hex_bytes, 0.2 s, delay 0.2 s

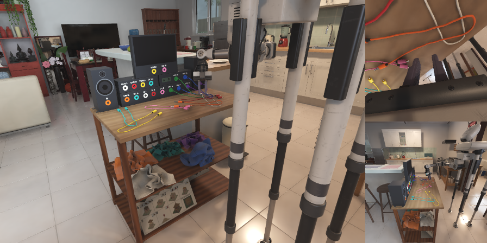R 107 327 1221, -4 93 -36, 99 -1 -11, 26. Base. Camera 1209, -2 39 92, 100 5 0

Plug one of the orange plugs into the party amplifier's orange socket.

78D72C8348BC7AD99DC38800800800
